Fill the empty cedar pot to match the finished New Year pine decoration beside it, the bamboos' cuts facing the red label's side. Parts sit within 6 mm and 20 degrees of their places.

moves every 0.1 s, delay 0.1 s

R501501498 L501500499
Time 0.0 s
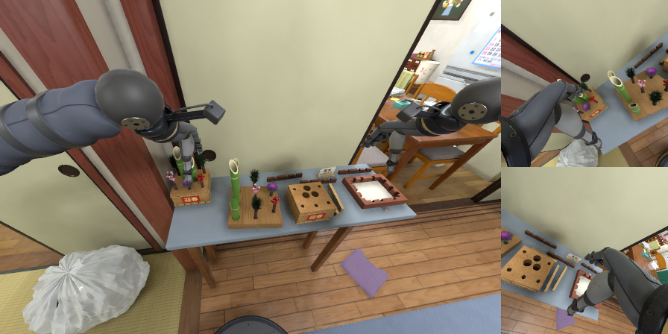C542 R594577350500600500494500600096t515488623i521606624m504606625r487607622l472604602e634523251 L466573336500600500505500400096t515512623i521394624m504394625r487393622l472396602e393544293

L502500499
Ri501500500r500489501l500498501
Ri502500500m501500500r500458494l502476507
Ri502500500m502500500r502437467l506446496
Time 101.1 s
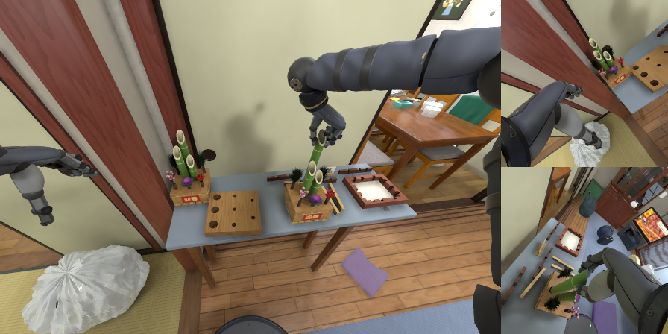C542 R559577367500600500600500501020t515528624i524563625m506563625r489543556l478542551e587514303 L412570308500600500505500400096t515512623i521394624m504394625r487393622l472396602e366557229

R502502499
R503504500
R503506500
R502507500
R502507499
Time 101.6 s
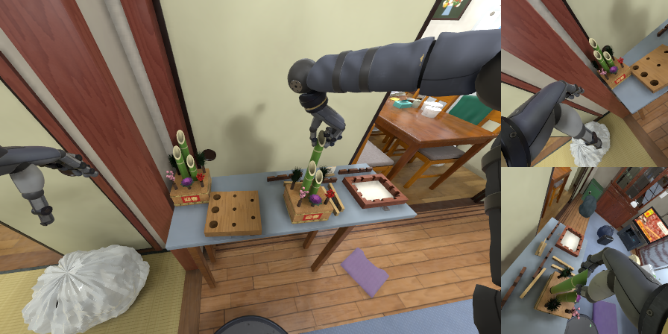C542 R559579367500600500600500501020t515528624i524563625m506563625r489543556l478542551e587515304 L412570308500600500505500400096t515512623i521394624m504394625r487393622l472396602e366557229

R502506498
R502506498
R502506499
R502506499
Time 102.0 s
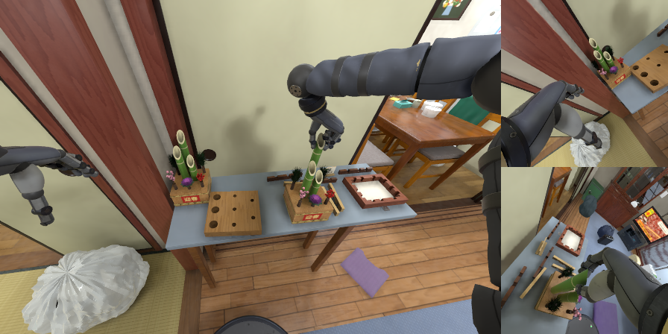C542 R559581367500600500600500501020t515528624i524563625m506563625r489543556l478542551e587516304 L412570308500600500505500400096t515512623i521394624m504394625r487393622l472396602e366557229

R501506499
R501506498
R501506498
R502506498
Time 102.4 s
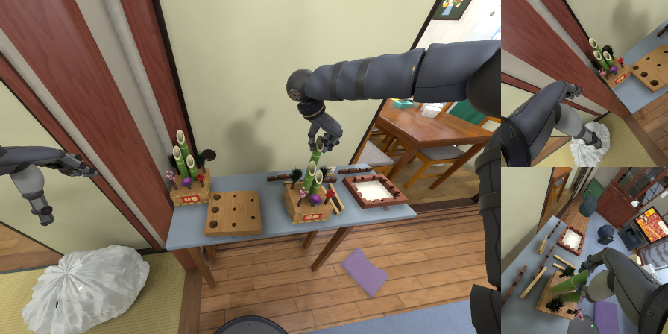C542 R559584367500600500600500501020t515528624i524563625m506563625r489543556l478542551e587517305 L412570308500600500505500400096t515512623i521394624m504394625r487393622l472396602e366557229

R502507499
R502507499
R502506499
R502506498
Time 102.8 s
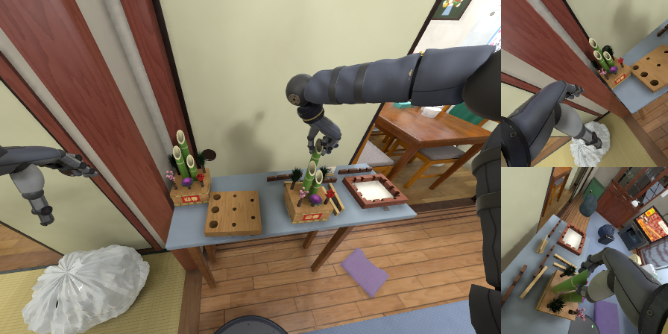C542 R559586367500600500600500501020t515528624i524563625m506563625r489543556l478542551e587518306 L412570308500600500505500400096t515512623i521394624m504394625r487393622l472396602e366557229

R501506498
R501506499
R502506499e485500506
R502506499
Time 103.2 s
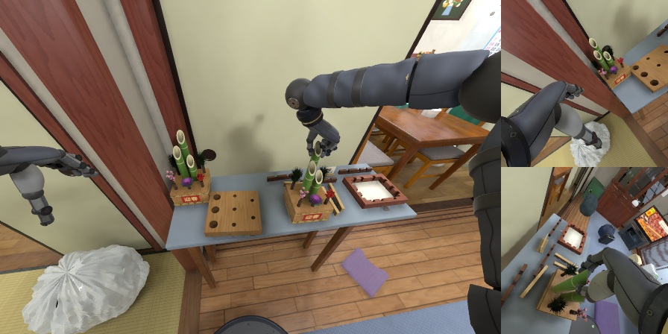C542 R559589367500600500600500501020t515528624i524563625m506563625r489543556l478542551e587519306 L412570308500600500505500400096t515512623i521394624m504394625r487393622l472396602e366556229

hold
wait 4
R502500498
hold
hold
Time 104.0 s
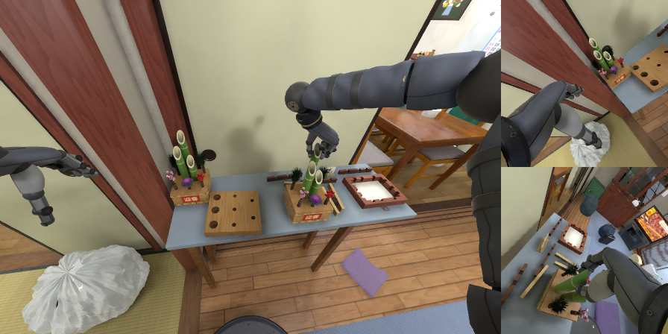C542 R559590367500600500600500501020t515528624i524563625m506563625r489543556l478542551e587519306 L412571308500600500505500400096t515512623i521394624m504394625r487393622l472396602e366557229

hold
R502501499t501509498i499495499m500496499
Rt499500500i500499500m500499500
Rt500499500i500501500m500501500
Rt500498500i500503500m500503500
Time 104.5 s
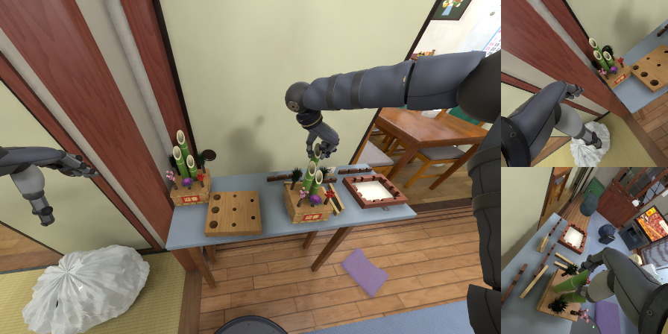C542 R559590367500600500600500501023t514526625i524564626m506564625r489543556l478542551e587519306 L412571308500600500505500400096t515512623i521394624m504394625r487393622l472396602e366557229

Rt500497500i500504500m500504500
Rt500493500i500509500m500509500r500499502l500499501
Rt501494500i500508500m500508500r501496503l501497503
Rr500499505l500499504
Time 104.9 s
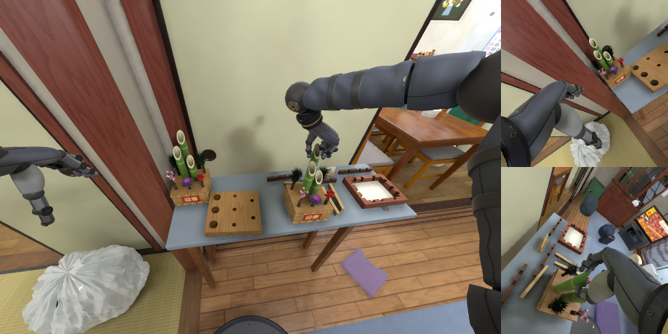C542 R559590367500600500600500501037t514520625i524572626m506572625r490541557l478540552e587519306 L412571308500600500505500400096t515512623i521394624m504394625r487393622l472396602e366557229

Rr500499504l501499503
Rm500501500r500501505l500501504
R502496498r500499505l501499504
R502489498l501499504
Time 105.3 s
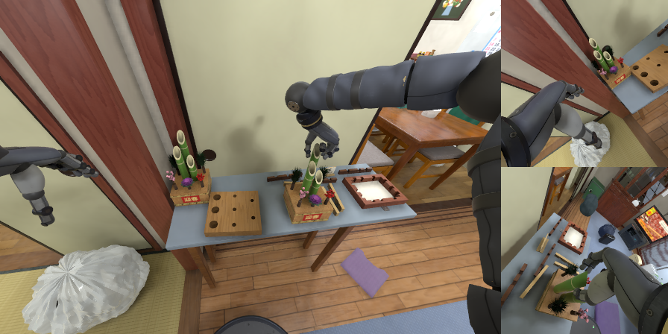C542 R560589367500600500600500501040t515519624i524574626m506574625r490541563l478540557e587519306 L412571308500600500505500400096t515512623i521394624m504394625r487393622l472396602e366557229

R501477499r500500502
R501463499r500500501
R495460496500494500500
R484467491500483500500e486481492
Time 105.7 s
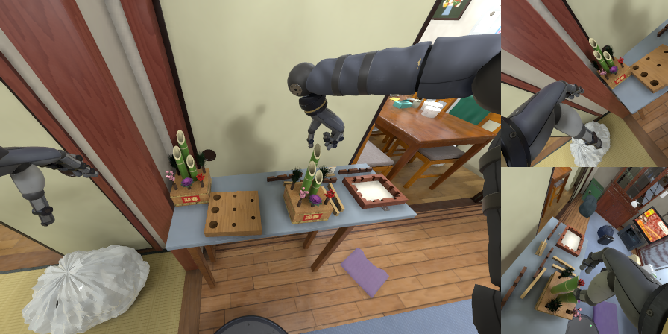C542 R558576367500600500600500504040t515519624i524574626m506574625r490540566l479539559e587514303 L412571308500600500505500400096t515512623i521394624m504394625r487393622l472396602e366557229

R475481488500474500500e487483493
R469496487500470500500
R468508486500468500500
R468513486500467500500
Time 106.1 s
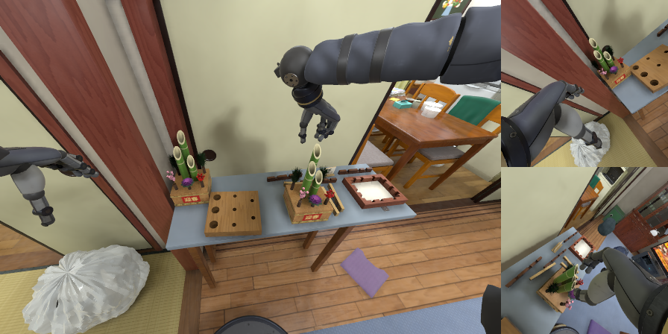C542 R547572363500600500592500540040t515519624i524574626m506574625r490540566l479539560e588509299 L412571308500600500505500400096t515512623i521394624m504394625r487393622l472396602e366557229

R468515487500467500500e492500503
R467518486500467501500e491502505
R467519486501467501500e492504507
R468520486501467501500e491507509
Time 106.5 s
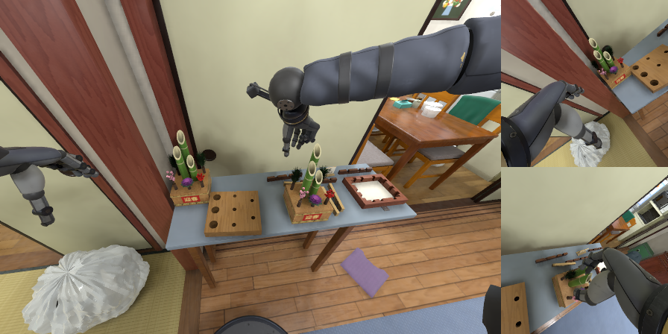C542 R530579357500600500556500583040t515519624i524574626m506574625r490540566l479539560e590510299 L412571308500600500505500400096t515512623i521394624m504394625r487393622l472396602e366557229

R468522486500467500500e490509511
R468524486500467500500e489511513
R467524487500467501500e488512514
R467525486500467501500
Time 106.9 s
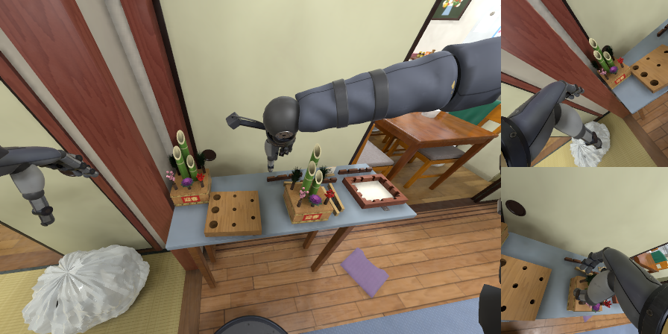C542 R515589351500600500509500600040t515519624i524574626m506574625r490540566l479539560e590514302 L412571308500600500505500400096t515512623i521394624m504394625r487393622l472396602e366557229

R467526486500467501500
R468526487500467501500
R468527487500467501500e481518517
R467529487500468500500e477517517
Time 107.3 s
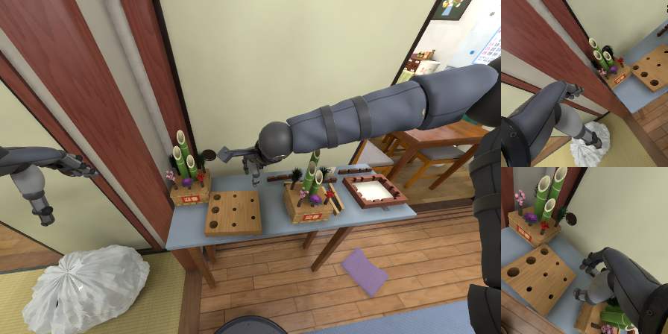C542 R500600345500600500460500591040t515519624i524574626m506574625r490540566l479539560e588522307 L412571308500600500505500400096t515512623i521394624m504394625r487393622l472396602e366557229

R467530487500468500500e474520518
R467530487500467501500e473520517
R467531487500467501500
R467533487500467501500
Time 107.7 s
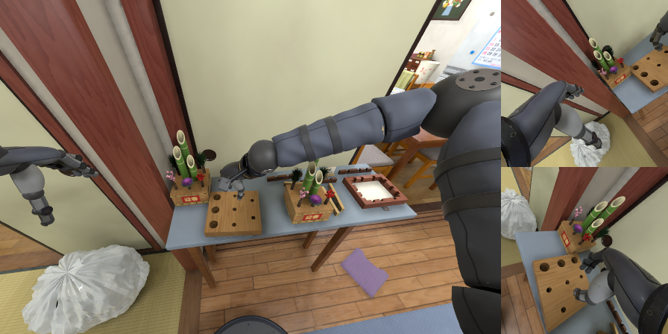C542 R485612340501600500421500561040t515519624i524574626m506574625r490540566l479539560e580530314 L412570308500600500505500400096t515512623i521394624m504394625r487393622l472396602e366557229

R467535487500467501500
R467536487500468501500e467547517
R469536487500470500500e469557515
R475536488500473500500e469556510
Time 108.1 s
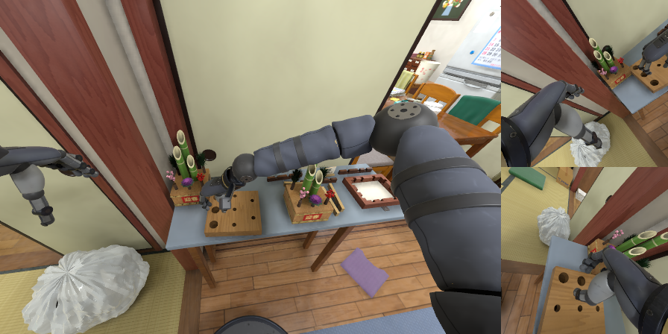C542 R471627334501600499402501518040t515519624i524574626m506574625r490540566l479539560e570548320 L412571308500600500505500400096t515512623i521394624m504394625r487393622l472396602e367557229

R481531491501479501500e472545505 Le500502497
R489524494501487501500e479531501
R496515497501494500500
R500506498
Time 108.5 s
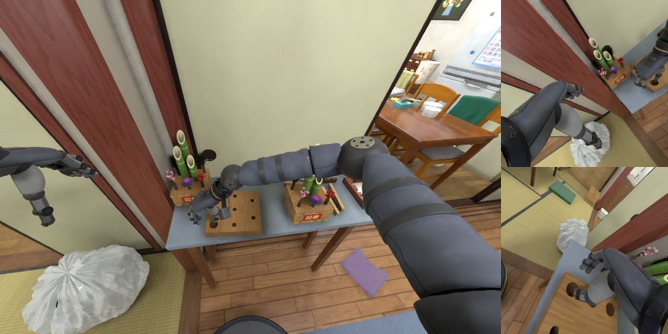C542 R464638332500600500400500496040t515519624i524574626m506574625r490540566l479539560e564561321 L412571308500600500505500400096t515512623i521394624m504394625r487393622l472396602e367557229

hold
hold
hold
R501501499t500506500i500494500m500495500
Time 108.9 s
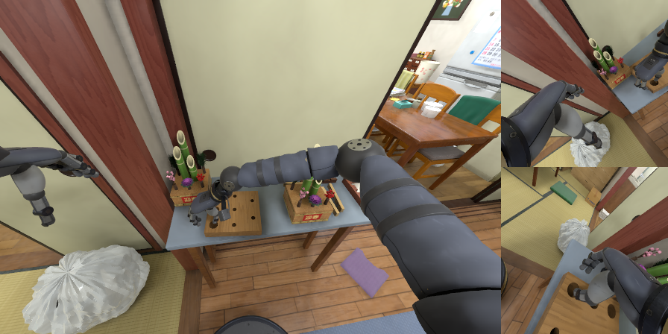C542 R464638332500600500400500496040t515519624i524574626m506574625r490540566l479539560e564561321 L412571308500600500505500400096t515512623i521394624m504394625r487393622l472396602e366557229

R501503500
R501506499i500494500m500495500
R502506499t500505500i500496500m500495500
R502506499t500503499m500498499
